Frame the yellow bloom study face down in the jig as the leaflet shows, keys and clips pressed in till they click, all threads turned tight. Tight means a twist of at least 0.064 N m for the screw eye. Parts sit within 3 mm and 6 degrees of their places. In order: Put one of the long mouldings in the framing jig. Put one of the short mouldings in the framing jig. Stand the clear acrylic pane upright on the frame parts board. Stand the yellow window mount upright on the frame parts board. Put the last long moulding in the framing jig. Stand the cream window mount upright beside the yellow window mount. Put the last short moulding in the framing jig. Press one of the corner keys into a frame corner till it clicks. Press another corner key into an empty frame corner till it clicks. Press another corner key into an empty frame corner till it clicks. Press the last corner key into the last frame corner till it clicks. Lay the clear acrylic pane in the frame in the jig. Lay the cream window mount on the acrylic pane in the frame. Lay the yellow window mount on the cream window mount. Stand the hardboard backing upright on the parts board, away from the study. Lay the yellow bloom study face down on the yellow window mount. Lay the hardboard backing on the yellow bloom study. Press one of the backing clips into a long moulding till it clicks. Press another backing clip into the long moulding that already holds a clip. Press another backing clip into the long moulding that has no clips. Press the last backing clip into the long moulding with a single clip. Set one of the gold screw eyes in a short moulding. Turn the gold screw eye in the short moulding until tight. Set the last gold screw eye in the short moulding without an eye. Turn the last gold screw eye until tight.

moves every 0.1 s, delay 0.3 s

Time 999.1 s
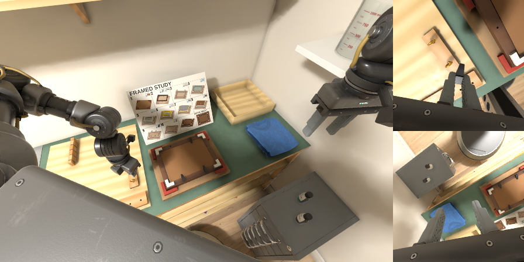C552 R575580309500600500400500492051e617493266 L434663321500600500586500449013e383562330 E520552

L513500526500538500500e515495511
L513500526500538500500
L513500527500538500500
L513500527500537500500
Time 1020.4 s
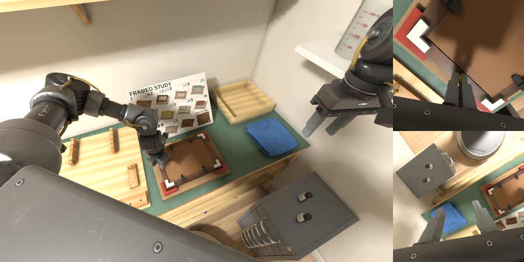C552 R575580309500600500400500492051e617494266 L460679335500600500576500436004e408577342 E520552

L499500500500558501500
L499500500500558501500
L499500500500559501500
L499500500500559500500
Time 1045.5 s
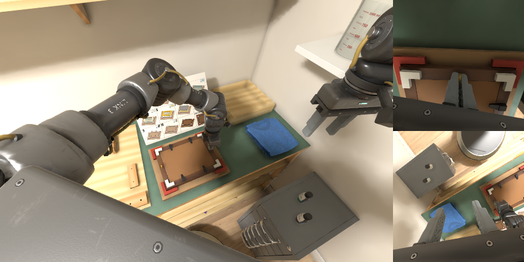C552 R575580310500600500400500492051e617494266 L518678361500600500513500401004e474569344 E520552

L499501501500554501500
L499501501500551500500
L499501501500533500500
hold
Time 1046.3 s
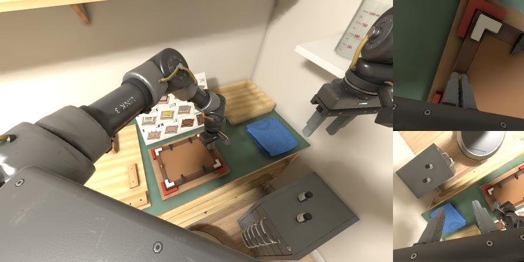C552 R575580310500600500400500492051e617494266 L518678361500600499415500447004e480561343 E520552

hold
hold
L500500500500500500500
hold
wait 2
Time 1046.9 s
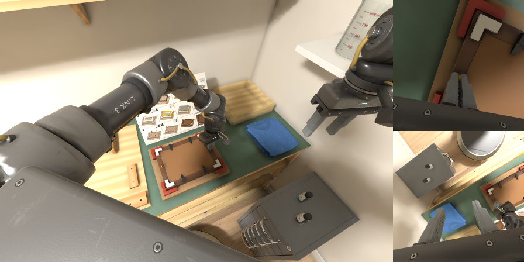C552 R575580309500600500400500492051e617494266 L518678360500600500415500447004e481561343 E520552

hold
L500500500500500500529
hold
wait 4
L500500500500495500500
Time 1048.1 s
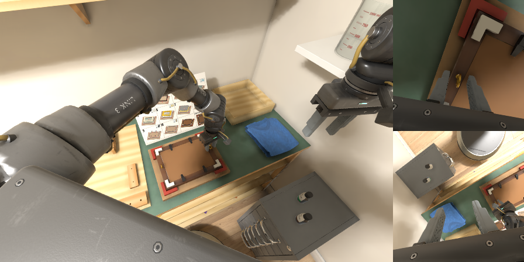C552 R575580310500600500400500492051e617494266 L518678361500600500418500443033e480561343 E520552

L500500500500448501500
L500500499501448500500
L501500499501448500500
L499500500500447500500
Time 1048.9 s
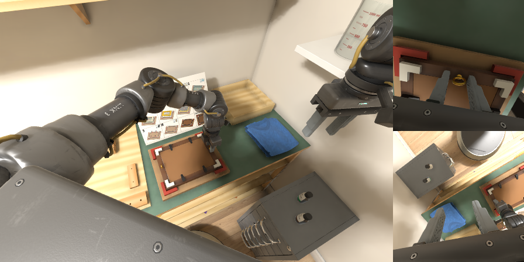C552 R575580309500600500400500492051e617494266 L518679361500600500546500411033e470575344 E520552

L500500499500448500500
L500500500501453500500
L500500500500470500500
L500500500500488500500
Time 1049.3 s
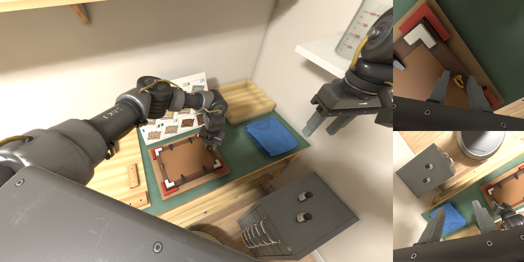C552 R575580309500600500400500492051e617494266 L518679361500600499594500465033e468581343 E520552

hold
L500500500500500500468
hold
L500500500
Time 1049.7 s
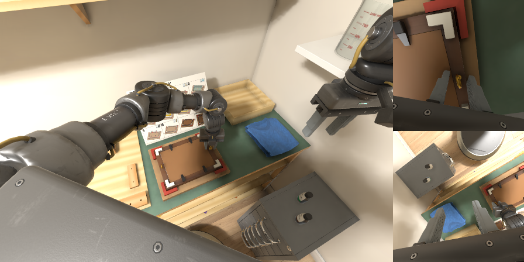C552 R575580309500600500400500492051e617494266 L518679361500600500600500500033e467584342 E520552

hold
hold
hold
L500500499500505500500
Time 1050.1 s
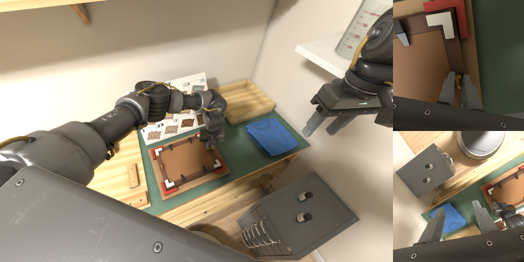C552 R575580309500600500400500492051e617494266 L518679361500600500600500500007e467584342 E520552

L500500499500523500500
L500500499500542500500
L499500499500552500500e505485504
L499500500500554500500
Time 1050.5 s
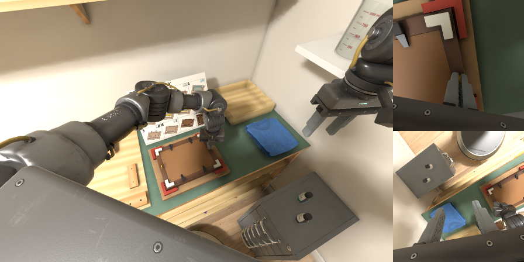C552 R575580309500600500400500492051e617494266 L518679361500600500600500495004e467584342 E520552

L499500500500553500500
L499500500500554500500
L498500500500554500500
L498500500500553500500
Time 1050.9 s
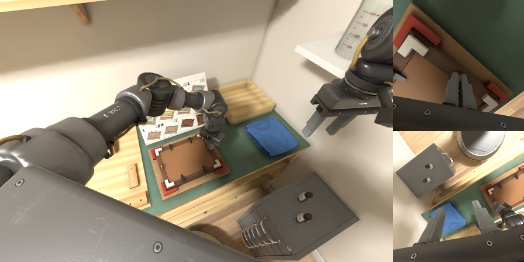C552 R575580310500600500400500492051e617494266 L518679361500600500572500431004e469579344 E520552

L498500501500553500500
L498501501500554501500
L498500502500553500500
L498500502500554500500e505492500
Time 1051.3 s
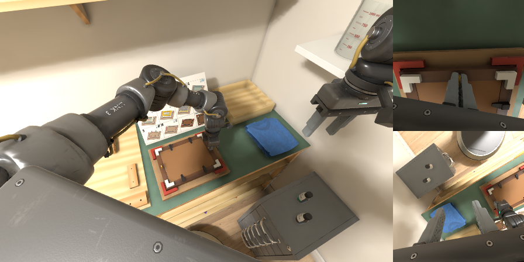C552 R575580310500600500400500492051e617494266 L518679360500600500505500400004e471574344 E520552

L498500502500553500500
L498500502500553500500
L498500503500554500500
L498500503500550500500
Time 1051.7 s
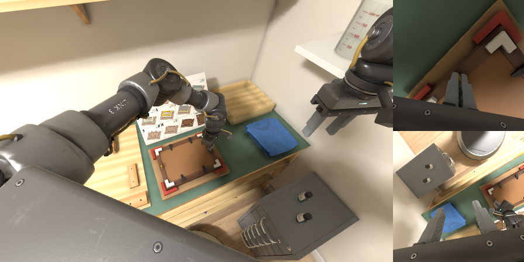C552 R575580310500600500400500492051e617494266 L518679360500600500435500424004e474569344 E520552

L498500503500531500500
hold
L499500503
L499500503500500500500
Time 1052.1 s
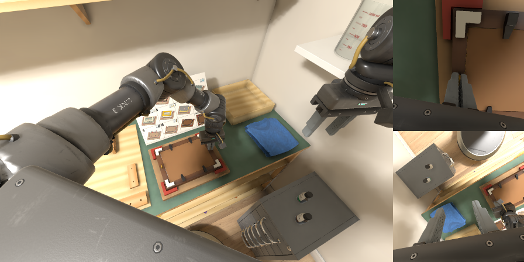C552 R575580310500600500400500492051e617494266 L518679360500600500401500484004e478565344 E520552

hold
L500500500500500500500
hold
hold
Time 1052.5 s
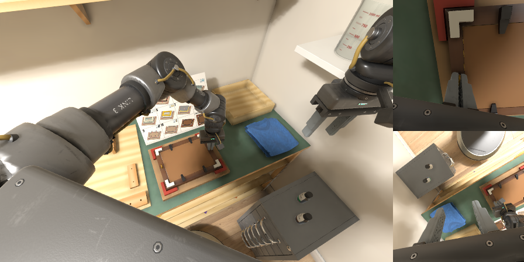C552 R575580310500600500400500492051e617494266 L518679360500600500401500488004e478564344 E520552

hold
hold
L500500500500500500500
hold
hold
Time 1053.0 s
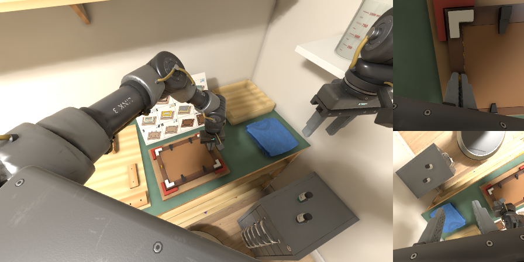C552 R575580310500600500400500492051e617494266 L518679360500600500401500488004e478564343 E520552

hold
L500500500500500500529
hold
hold
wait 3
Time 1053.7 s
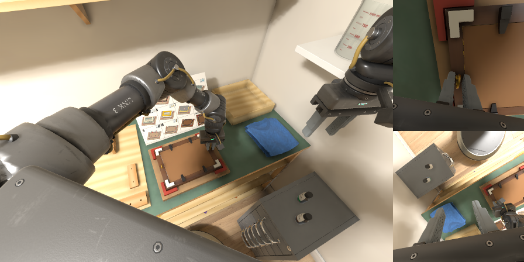C552 R575580309500600500400500492051e617494266 L518679360500600500401500488022e478564343 E520552

L500500500500493500500
L499500501500472500500
L499500503500452500500
L499500502500443500500
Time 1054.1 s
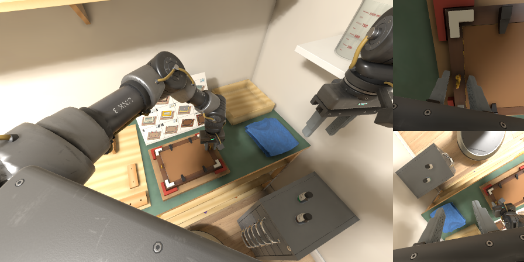C552 R575580309500600500400500492051e617494266 L518679360500600500401500488033e478564343 E520552

L499500501500442500500
L500500500500442500500
L500500500500441500500
L500500499500442500500
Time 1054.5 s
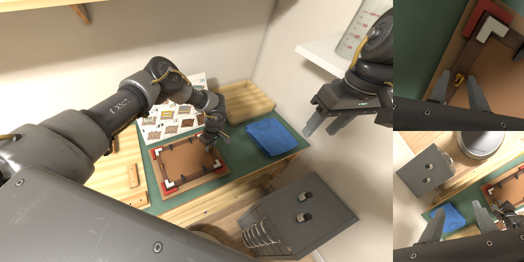C552 R575580309500600500400500492051e617494266 L518679361500600500428500431033e475568344 E520552

L500500500500442500500
L500500500500442500500
L500501500500442501500
L500500500500441501500
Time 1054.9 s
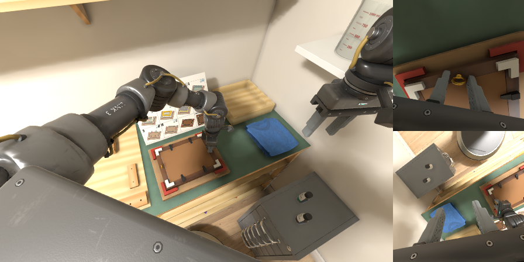C552 R575580309500600500400500492051e617494266 L518679361500600500501500400033e471574344 E520552

L500500500500442500500
L500500500501442500500
L500500500501442500500
L500500499500442500500
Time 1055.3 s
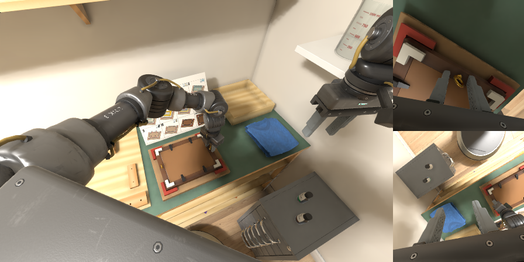C552 R575580309500600500400500492051e617494266 L518679361500600499574500433033e469580343 E520552

L500500500500442500500
L500500500500442501500
L500500500500442501500e501507497
L500500500500442500500e500503499
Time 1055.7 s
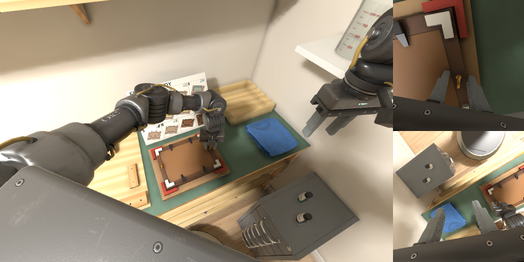C552 R575580309500600500400500492051e617494266 L518679361500600500600500508033e466585342 E520552

L500500500500442500500e500500500
L500500500500441500500
L500500500500441500500e501500500
L500500499500441500500e501496502
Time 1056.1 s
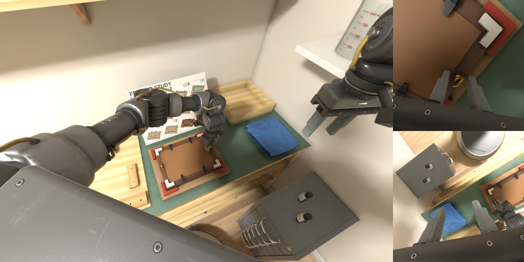C552 R575580310500600500400500492051e617494266 L518679361500600500563500578033e466588341 E520552

L500499500500442500500
L500500499500442500500e500502500
L499500500500442501500e501501499
L500499501500442500500e502500500
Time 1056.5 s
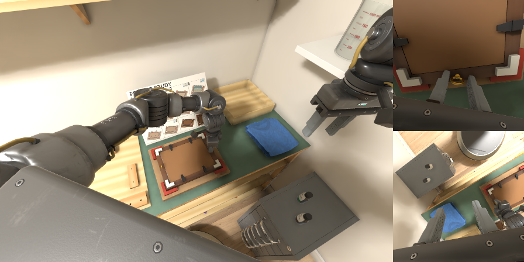C552 R575580309500600500400500492051e617494266 L518679361500600500485500599033e466588341 E520552

L500500500500448500500e500501499
L500500499500468500500
hold
L500500500
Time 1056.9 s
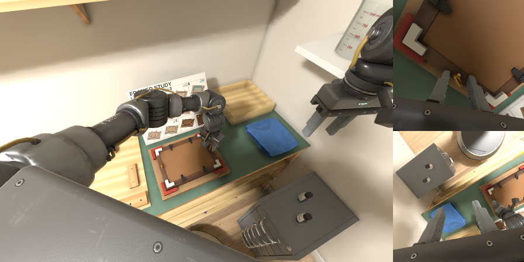C552 R575580310500600500400500492051e617494266 L518679361500600500418500558033e466589340 E520552

L500500501500501500468
hold
L500500500500500500500
hold
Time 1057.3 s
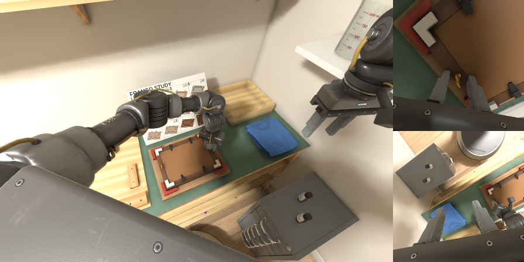C552 R575580309500600500400500492051e617494266 L518679361500600500409500542033e466589340 E520552

hold
hold
L499500500500507500500
L499500500500527500500
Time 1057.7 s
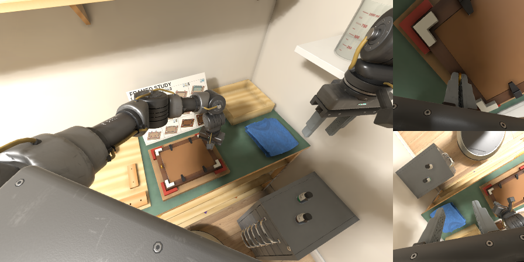C552 R575580310500600500400500492051e617494266 L518679361500600500409500542004e466589340 E520552

L499500500500546500500
L499500500500556500500
L499500500500557500500e503486505
L499500500500558500500
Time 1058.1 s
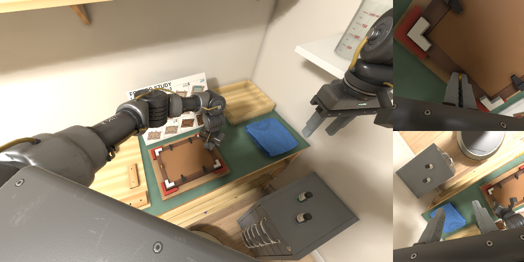C552 R575580310500600500400500492051e617494266 L518679361500600500428500569004e466588341 E520552

L499500501500558500500
L499500501500558500500
L498500501500554500500
L498500501500541500500
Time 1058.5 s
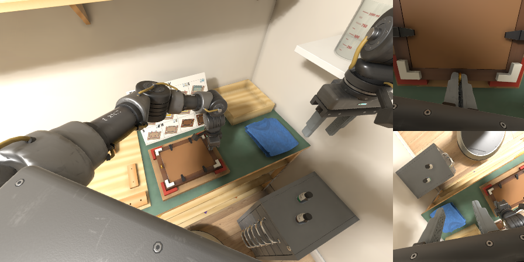C552 R575580310500600500400500492051e617494266 L518679361500600500489500599004e467584342 E520552

L498500502500527500500
L498500502500521500500
L499500502500520500500e502492501
L499500502500519500500
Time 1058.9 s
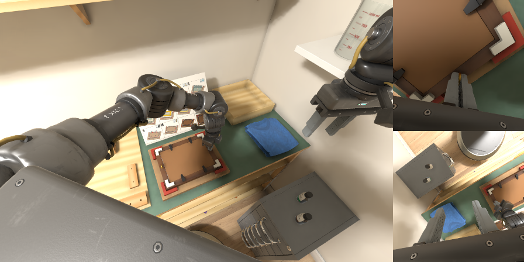C552 R575580310500600500400500492051e617494266 L518679360500600500552500585004e469580343 E520552

L499500502500523500500
L499500502500537500500
L499500502500550500500
L499500502500557500500
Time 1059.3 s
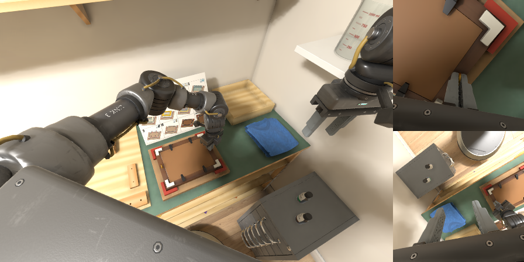C552 R575580310500600500400500492051e617494266 L518679360499600500574501568004e470577344 E520552

L499500502499558500500
L499500502499558500500
L499500502500558500500e502493500
L499500502500558500500e499498500
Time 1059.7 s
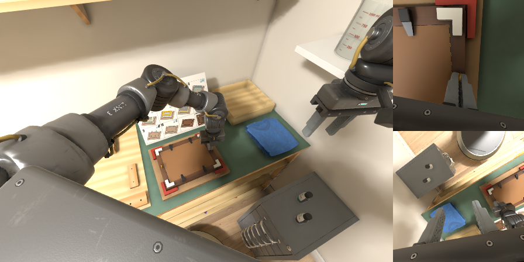C552 R575580310500600500400500492051e617494266 L518679360499600500600501506004e472573344 E520552

L500500502500558500500e499501500
L500500502500558500500e502500500
L500500502500559500500e502500500
L500500501500558499500e500499501
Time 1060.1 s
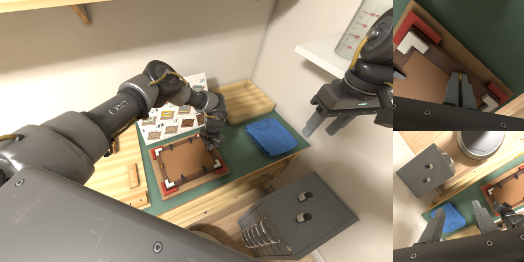C552 R575580310500600500400500492051e617494266 L518679360499600500573500432004e474570344 E520552

L500500501500558499500e499499501
L500500501500558500500e500500500
L500500500500558500500e502500500
L500500500500557500500e502500500
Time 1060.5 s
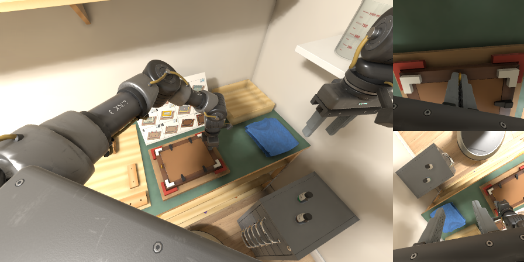C552 R575580310500600500400500492051e617494266 L518679361500600500501500400004e474570344 E520552

L500500500500557500500
L500500500500558500500
L500500499500551500500
L500500499500531501500
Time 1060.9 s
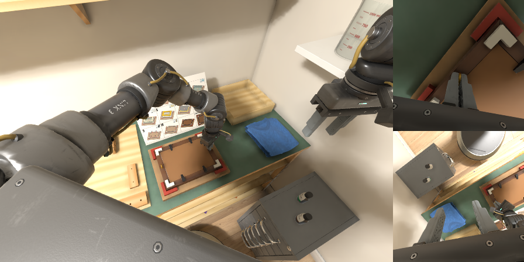C552 R575580310500600500400500492051e617494266 L518679361500600500429500430004e474570344 E520552

L500500499500512501500
hold
hold
L499500500500500500529
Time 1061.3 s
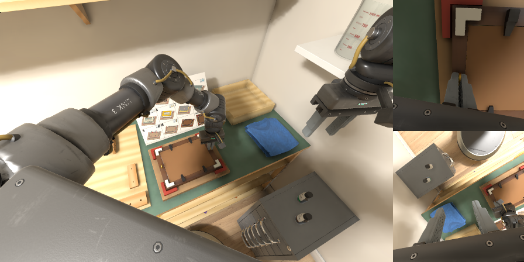C552 R575580309500600500400500492051e617494266 L518679361500600500402500480004e477566343 E520552

hold
hold
hold
L500499500500493500500
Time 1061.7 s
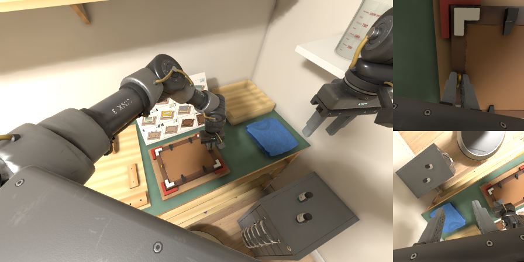C552 R575580309500600500400500492051e617494266 L518679361500600500402500481016e477566343 E520552

L500499500500473500500
L500500500500453500500
L500500500500443500500
L500500500500441500500
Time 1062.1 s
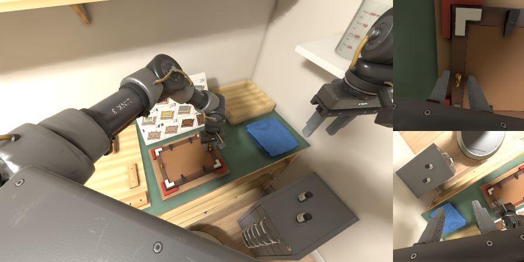C552 R575580309500600500400500492051e617494266 L518679361500600500403500474033e477566344 E520552

L500500500500442501500
L500500500500442501500
L500500500501442500500
L500500500501441500500
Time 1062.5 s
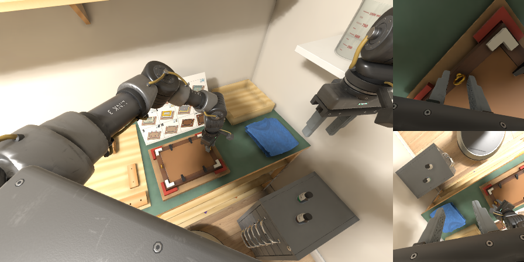C552 R575580309500600500400500492051e617494266 L518679361500600499450499413033e473571344 E520552

L500500499500442500500
L500500500500447500500
L500500500500460500500
L500500500500473500500
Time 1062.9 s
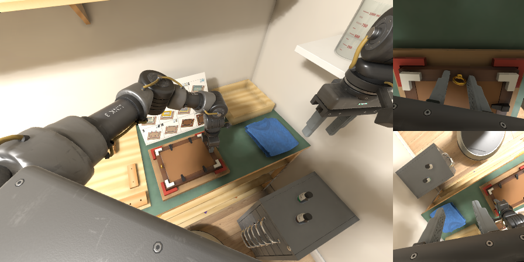C552 R575580309500600500400500492051e617494266 L518679361500600500529500404033e470577344 E520552

L500500500500480500500
L501500500500481500500
L500500500500481501500
L500500500500476500500
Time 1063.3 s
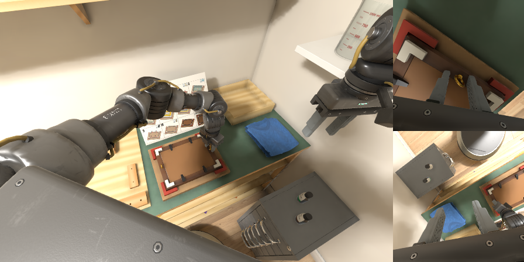C552 R575580309500600500400500492051e617494266 L518679361500600500573500432033e468581343 E520552

L500500500500463500500
L500500500500450500500
L500500499500443501500
L500500500501441501500
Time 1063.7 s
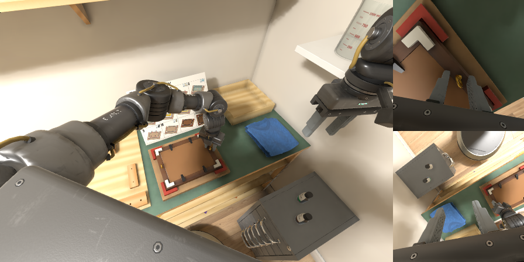C552 R575580309500600500400500492051e617494266 L518679361500600500591500458033e468583342 E520552

L500500500501442500500
L500500500500442500500e499505498
L499500499500441500500e501499501
L501499500500442500500
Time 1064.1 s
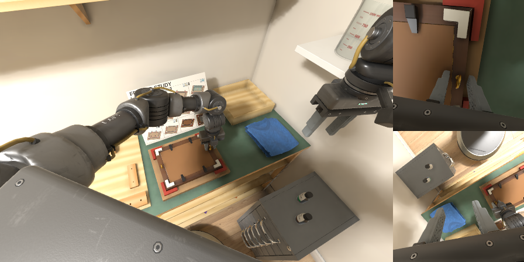C552 R575580309500600500400500492051e617494266 L518679361500600500594500535033e467588341 E520552

L500500500500442500500e500500500
L500500500500441500500e501500500
L500499500500442501500e502498500
L500500499500442500500e501500500
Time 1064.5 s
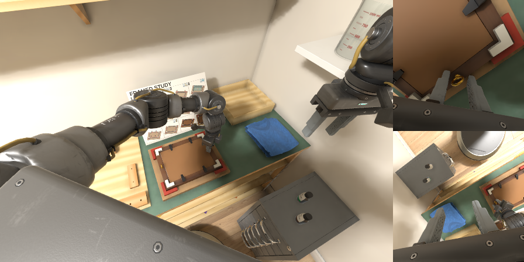C552 R575580309500600500400500492051e617494266 L518679361500600500539500592033e466589340 E520552

L500500500500442500500e500500500
L500500500500442500500e500501500
L500500500500441500500e500501500
L500500500500448500500
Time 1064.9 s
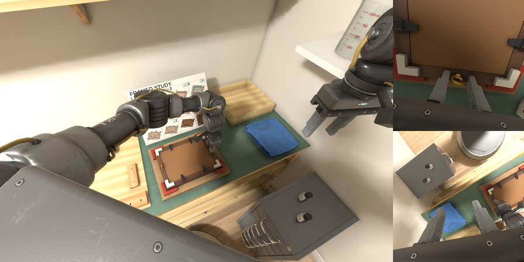C552 R575580309500600500400500492051e617494266 L518680361500600500459500591033e466589340 E520552

L500500500500469500500
L499500500500489500500
hold
L500500500500500500468
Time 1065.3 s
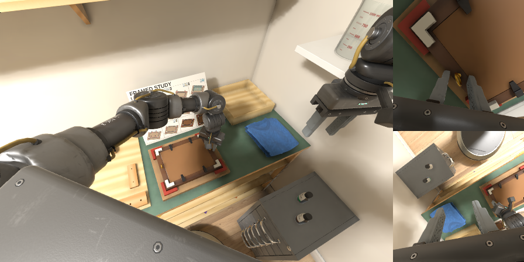C552 R575580309500600500400500492051e617494266 L518679361500600500407500536033e466590340 E520552

hold
L500500499
hold
hold
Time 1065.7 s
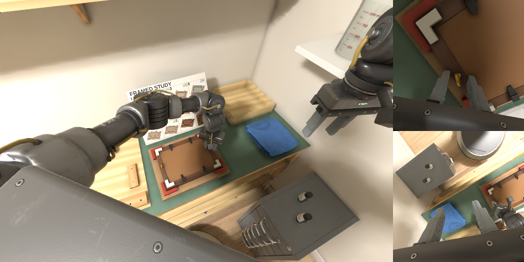C552 R575580309500600500400500492051e617494266 L518679361500600500406500535033e466590340 E520552

hold
L499500500500507500500
L499500500500528500500e502491504
L499500500500547500500
